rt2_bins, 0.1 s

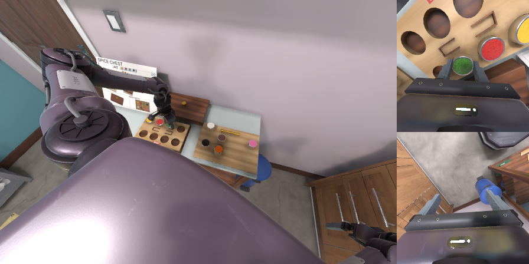R 395 -429 104, 0 0 -100, 0 100 0, 110. L 351 480 48, 0 0 -100, 23 97 0, 49. Base. Head 40 58. Camera 107 46 726, 40 33 -85, 64 -77 0

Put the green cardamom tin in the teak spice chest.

0 128 128 128 128 128 128 0 128 128 128 128 128 128 112 128 128 128 128 128
